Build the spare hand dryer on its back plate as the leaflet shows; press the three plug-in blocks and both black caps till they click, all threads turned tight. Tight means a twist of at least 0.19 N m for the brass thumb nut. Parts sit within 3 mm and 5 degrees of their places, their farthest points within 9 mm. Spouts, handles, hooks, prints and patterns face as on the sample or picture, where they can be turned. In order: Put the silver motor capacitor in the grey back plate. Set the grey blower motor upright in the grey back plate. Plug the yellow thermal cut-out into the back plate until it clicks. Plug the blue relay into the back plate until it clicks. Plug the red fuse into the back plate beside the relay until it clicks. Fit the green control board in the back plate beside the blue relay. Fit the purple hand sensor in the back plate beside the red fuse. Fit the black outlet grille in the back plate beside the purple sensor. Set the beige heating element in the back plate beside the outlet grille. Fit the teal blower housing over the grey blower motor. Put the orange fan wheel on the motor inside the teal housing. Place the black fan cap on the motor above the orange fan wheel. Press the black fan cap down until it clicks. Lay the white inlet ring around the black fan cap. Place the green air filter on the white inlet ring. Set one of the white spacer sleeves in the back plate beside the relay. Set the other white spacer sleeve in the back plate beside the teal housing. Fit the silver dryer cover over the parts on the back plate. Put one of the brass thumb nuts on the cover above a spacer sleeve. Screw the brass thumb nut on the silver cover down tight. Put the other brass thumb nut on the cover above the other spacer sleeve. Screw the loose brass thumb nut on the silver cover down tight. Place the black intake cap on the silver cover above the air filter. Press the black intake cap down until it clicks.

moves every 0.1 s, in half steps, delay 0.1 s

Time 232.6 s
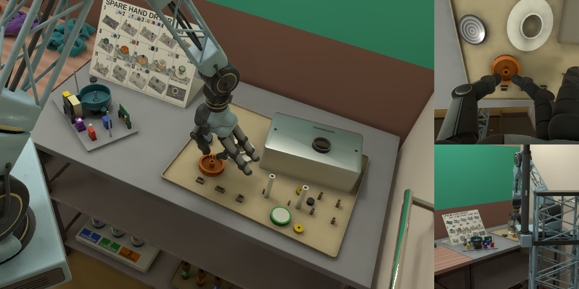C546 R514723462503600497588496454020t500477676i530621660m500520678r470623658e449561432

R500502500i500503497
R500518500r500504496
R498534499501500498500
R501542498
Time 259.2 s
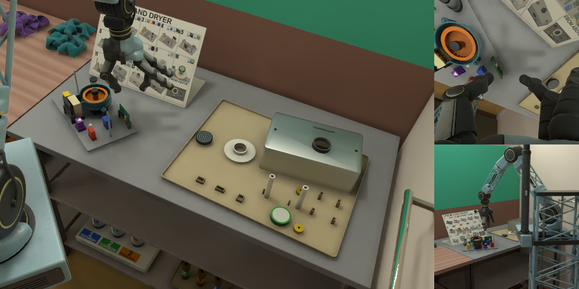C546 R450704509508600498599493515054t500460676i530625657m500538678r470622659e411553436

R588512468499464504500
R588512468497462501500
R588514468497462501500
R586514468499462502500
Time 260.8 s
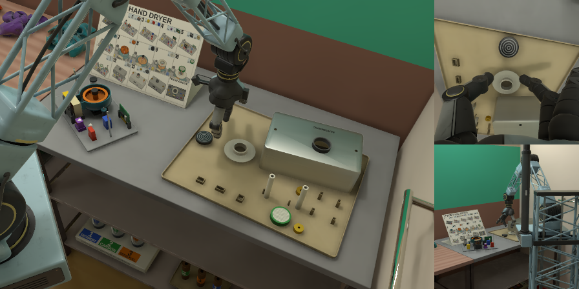C546 R522715484501600499533500594054t500460676i530625657m500538678r470622659e466564422

R574528472500470500500
R550536480500478500500
R524532492500488500500
R509518499
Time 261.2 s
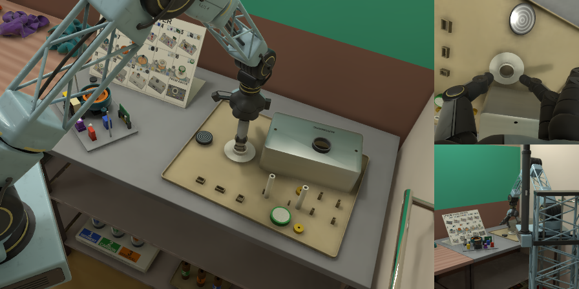C546 R535722479499600499514501599054t500460676i530625657m500538678r470622659e478572418

hold
hold
hold
hold
R500518500
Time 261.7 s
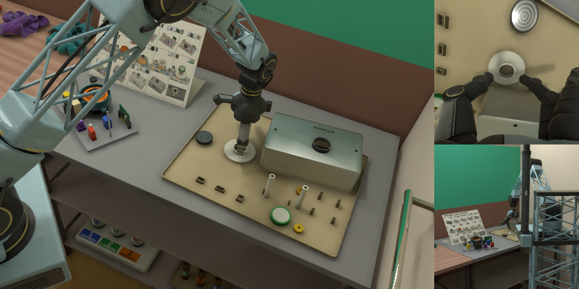C546 R536723479500600499513501599054t500460676i530625657m500538678r470622659e480573418

R500536500
R500546500
R502538501
R500524500
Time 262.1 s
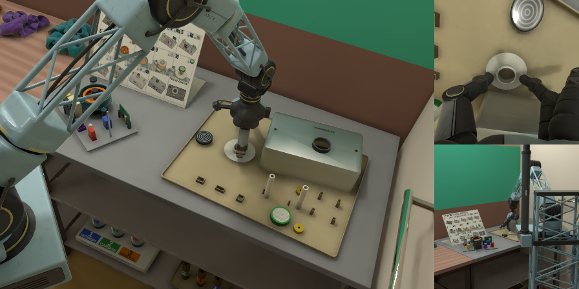C546 R536730479499600499513501599054t500460676i530625657m500538678r470622659e482576420

hold
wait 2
Rt500502500m500498500r500502498
Rt500505500m500495500
hold
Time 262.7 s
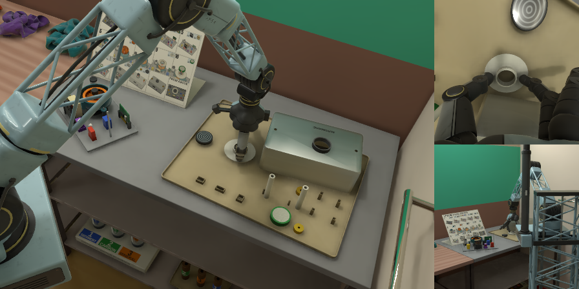C546 R536732479500600500513500599053t500460676i530625657m500537678r470622659e483578421

Rt500505500m500495500r500503497
Rt500505500m500495500
Rt500505500m500495500
Rt500502499m500497499r500503497
Rt500505499i500497503m500492498r500500499
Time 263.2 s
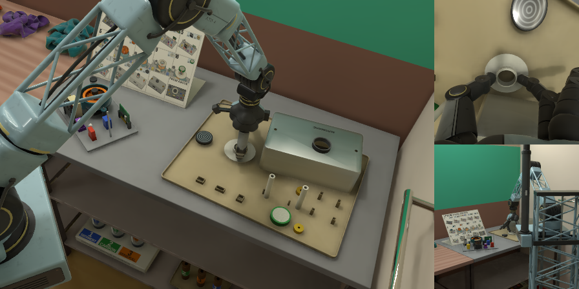C546 R536732479500600499513501599043t500466676i530625657m500532678r470621660e483578421

Rt500506498i500491507m500491497r500495504
Ri500491508m500490498r500493505
Rt500507498i500492506r500494504
Ri500492506r500496503
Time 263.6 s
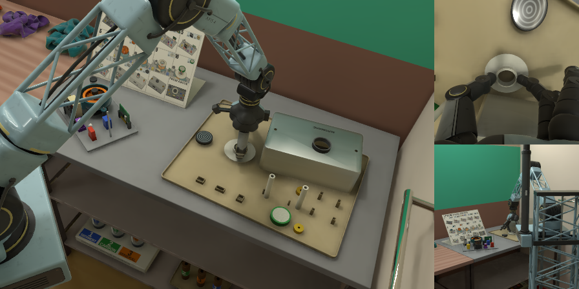C546 R536732479500600499513501599042t500466676i530617664m500531678r470611668e483578421

Ri500492506
R500496500i500492505r500502499
R500482500i500493504r500501499
R498462499t500506499i500497502
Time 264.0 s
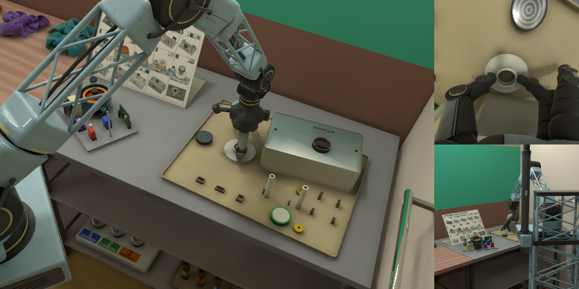C546 R536731479500600499513501599042t500466676i530607671m500531678r470608670e483578421

R498444499i500495503
R493432502r500497502
R480418508i500498501r500495503
R461408513i500499500
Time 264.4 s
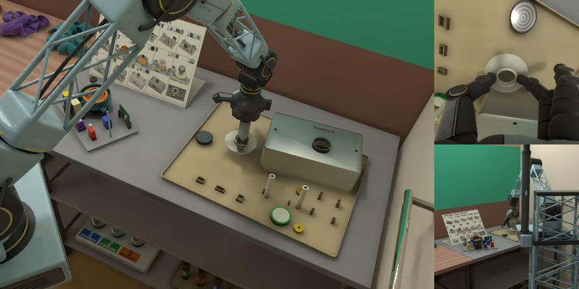C546 R535720480500600500513500599042t500466676i530602674m500531678r470607671e479572418

R437416522500502500500
R417434529i500498501r500498501
R402458534499502502500i500496502
R394474538499502502500
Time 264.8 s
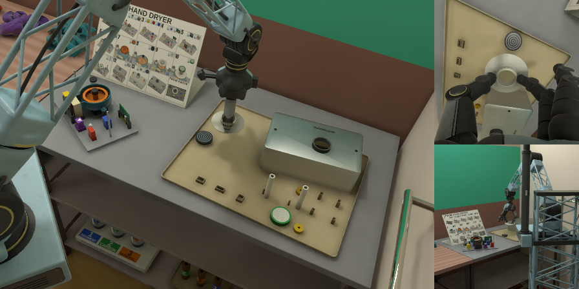C546 R522704484500600500514500599042t500466676i530601674m500531678r470603673e468561415

R391488537500504500500r500498501
R390496539500504500500
R390500539i500498501
R390500539499502502500
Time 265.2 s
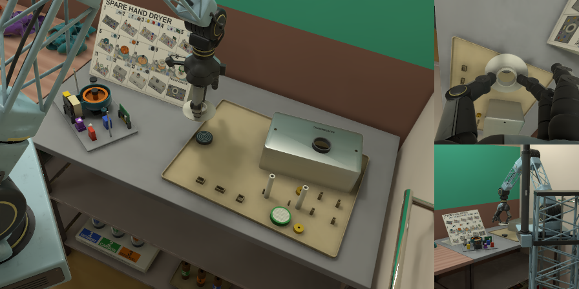C546 R499702492500600500517500599042t500466676i530598675m500531678r470601674e456555418

R390500539499504502500
R390498539
R390500539499504502500
R390498539
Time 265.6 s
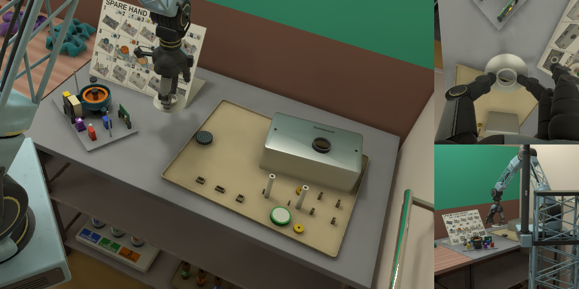C546 R477702499500600499519501598042t500466676i530597676m500531678r470601674e446553422

R388500538500502500500
R388500538500502500500
R390500539500504500500
R392500539e448500526
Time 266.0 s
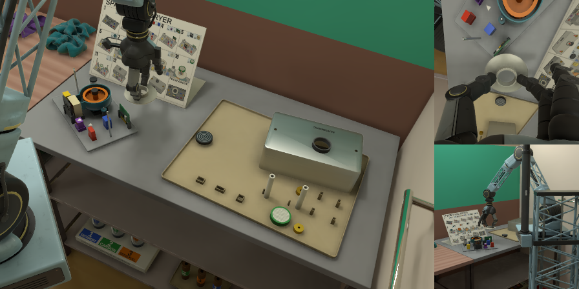C546 R454702507500600499521501598042t500466676i530597676m500531678r470601674e436552427

R393502537501504503500e448502526
R393504537e452506525
R398510535500502500500e457510529
R405516533500502500500
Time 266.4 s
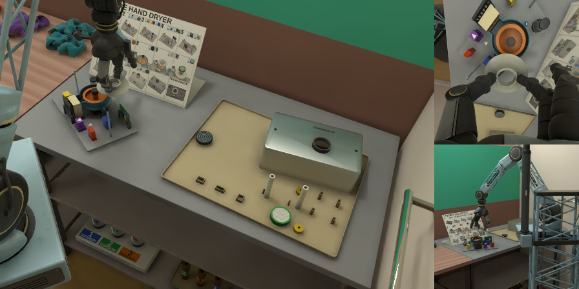C546 R432703515500600499524501597042t500466676i530597676m500531678r470601674e425552432

R427526524
R454532515
R478524507
R492510504
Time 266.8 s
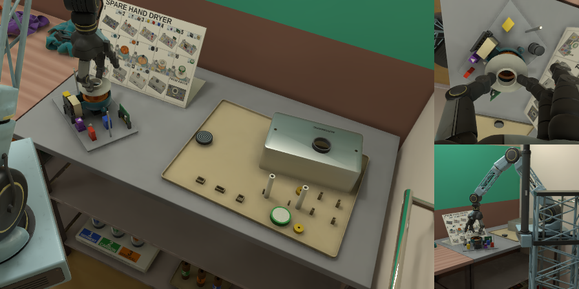C546 R419708519500600499524501597042t500466676i530597676m500531678r470601674e419556438

hold
hold
R501510498
R501520498
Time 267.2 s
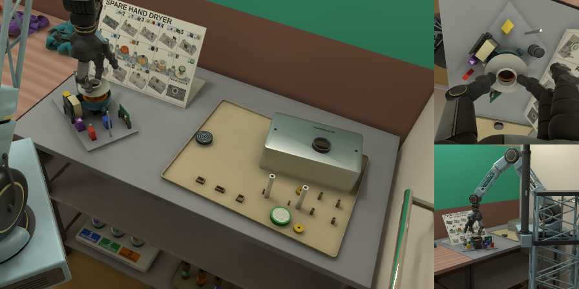C546 R418709519500600499524501597042t500466676i530597676m500531678r470601674e419556439

R500524500
R500520500
R500514500
R501508498
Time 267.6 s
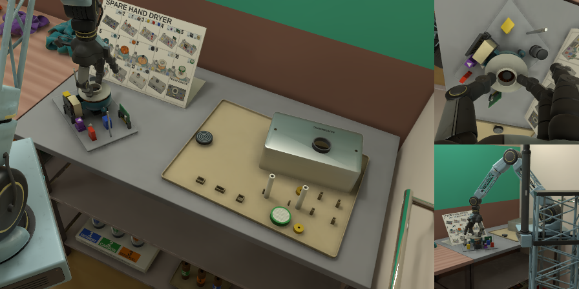C546 R418714519500600499524501597042t500466676i530597676m500531678r470601674e419558442

R500508500
R500508500
R500506500
hold
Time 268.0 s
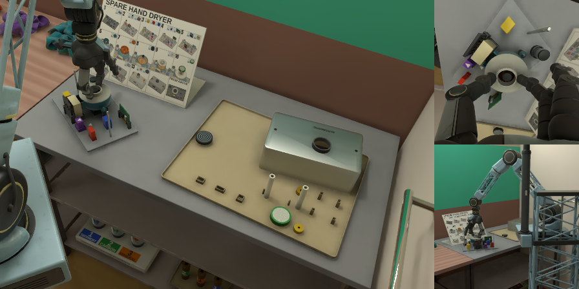C546 R418715519500600499524501597042t500466676i530597676m500531678r470601674e419559443

hold
R500500500500502500500t500505499m500493498r500499500
Rt500502500m500498500
Rt500499500m500501500r500501500
Rr500501500
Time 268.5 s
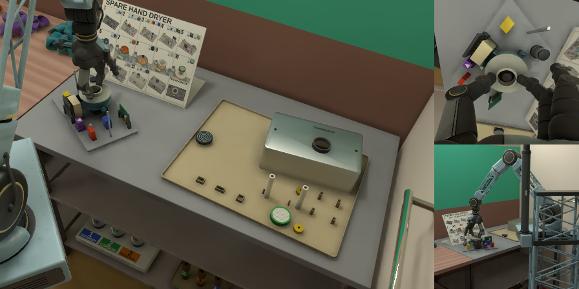C546 R418715519500600499525501597044t500465676i530597676m500533678r470601674e419559443

Rt500499500m500501500
Rt500499500m500501500
Rt500497500m500503500
Rt500496500m500503500
Rt500497500m500503500
Rt500499500m500503500
R501496498
R501480498
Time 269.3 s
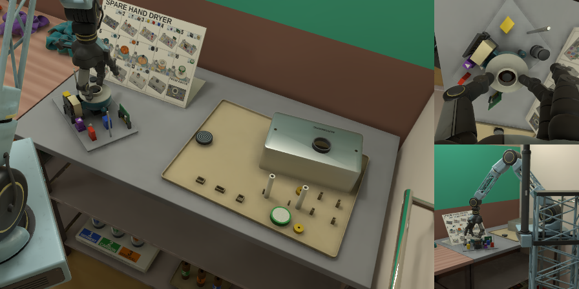C546 R418715519500600499525501597051t500462676i530597676m500536678r470601674e419559443

R500466500i500507497m500499500r500506497
R500470500i500516491r500512492
Ri500516490r500512492
Ri500512492r500515488
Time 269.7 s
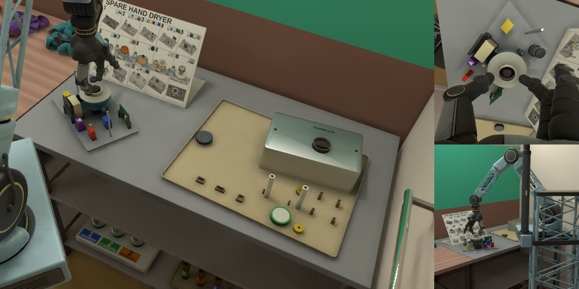C546 R418710519500600500525501597051t500462676i530607671m500536678r470608670e419557440

Ri500511492r500516488
R501496498t500499500i500511491m500501500
R506484496500498500500t500495500i500509493m500505500
R516472491500494500500t500492500m500508500r500504496
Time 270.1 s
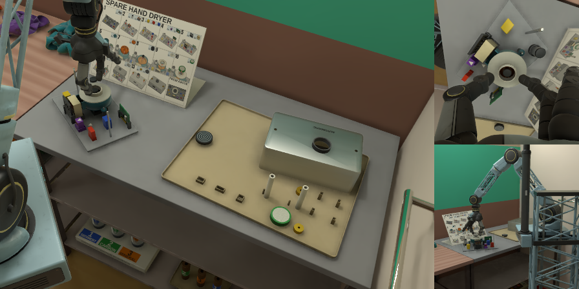C546 R418710519500600499525501597052t500462676i530620661m500536678r470622660e419557440

R545472476500484500500i500504496r500502498
R576480462500474500500
R595490450500468500500
R600496447500464500500
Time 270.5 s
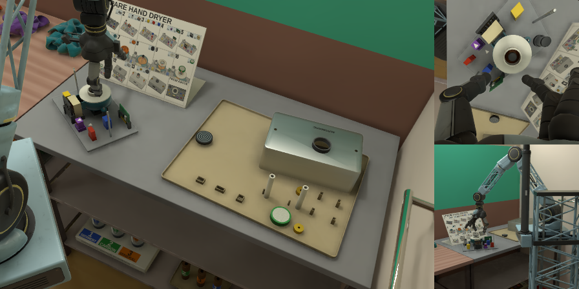C546 R429705514500600500512500599066t500455676i530624657m500543678r470624657e423553434

R600498447500464500500
R602500448500464500500
R602500448500466500500
R601500445498466499500
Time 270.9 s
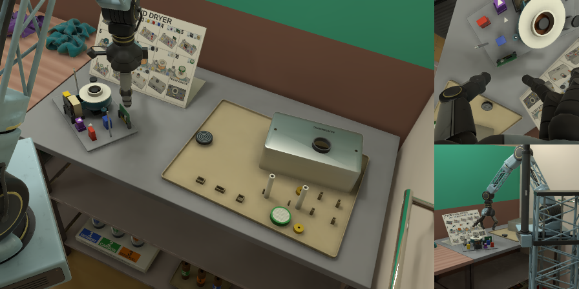C546 R450705503500600500486500599066t500454676i530625657m500544678r470624657e435551426

R600498447498466499500
R598500447500464500500
R600500443500464500500
R599500440500466500500
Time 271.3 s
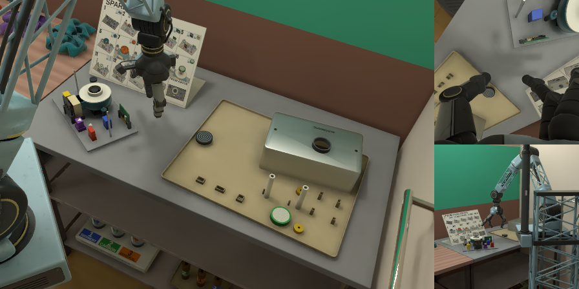C546 R470705493499600500461500592066t500454676i530625657m500544678r470624657e446551418

R597500440500466500500
R595500439500466500500
R594500436498466499500
R592500434499466497500
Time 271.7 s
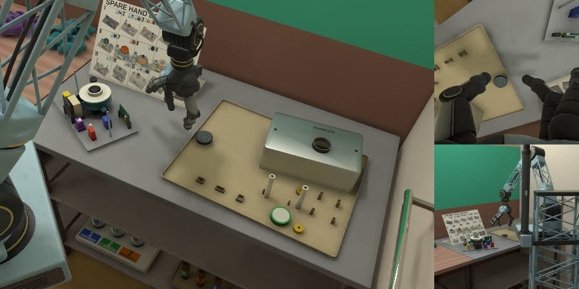C546 R490705480499600500440499580066t500454676i530625657m500544678r470624657e457552408

R591500431501466498500
R589500430500468500500
R588500428500468500500
R586500427500468500500
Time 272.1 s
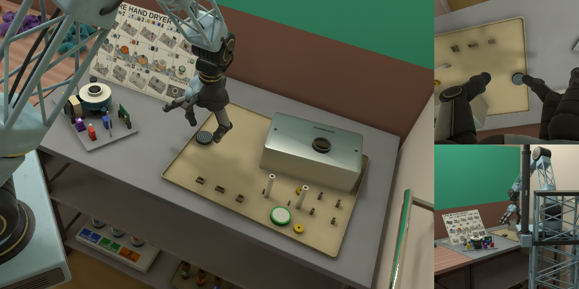C546 R509705467499600500423499563066t500454676i530625657m500544678r470624657e466553398

R585500425501466498500
R586500423499468497500
R583500424498468499500
R582500421498468499500
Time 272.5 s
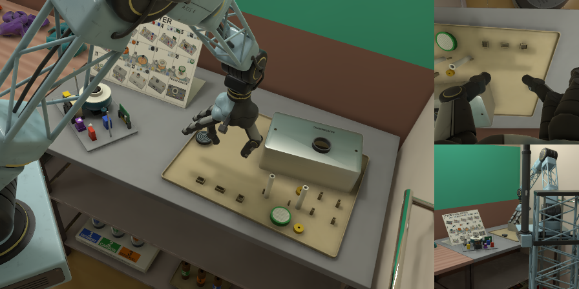C546 R526705452500600500410500543066t500454676i530625657m500544678r470624657e474555387

R582500421500468500500
R582502421500468500500
R581506425501468498500
R578516426501470498500
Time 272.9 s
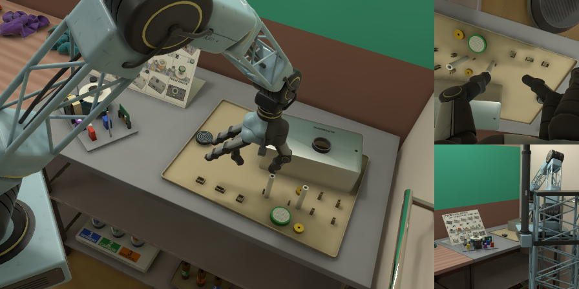C546 R543705436499600500402499521066t500454676i530625657m500544678r470624657e482559375

R575526429500472500500
R568542436498474499500
R555560450499478497500
R538572465501484498500
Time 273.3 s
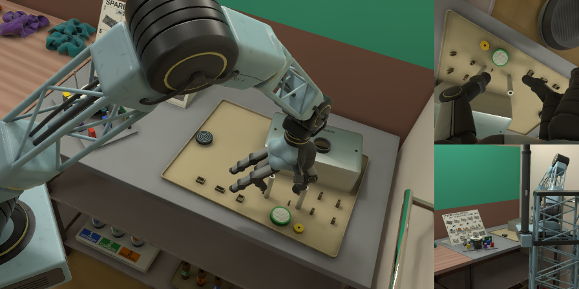C546 R558712422499600500400499501066t500454676i530625657m500544678r470624657e490566365

R522572480
R510560491
R500534500
R497512501
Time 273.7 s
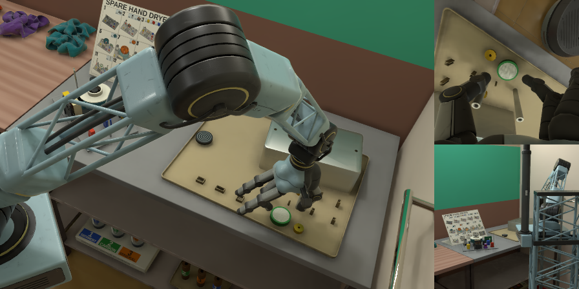C546 R562725418499600500400499496066t500454676i530625657m500544678r470624657e499576363

R500500500
hold
R499502502
R498518499
R496534499500498500500
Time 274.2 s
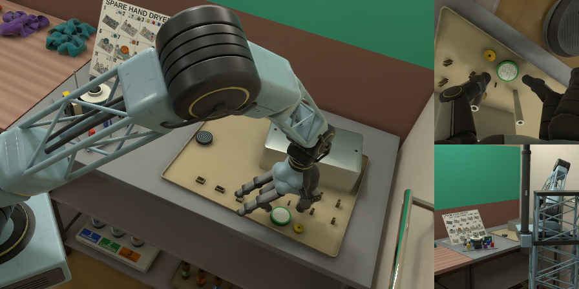C546 R562726418500600500400500496066t500454676i530625657m500544678r470624657e499576363

R496542499
R496538499
R498524499
hold
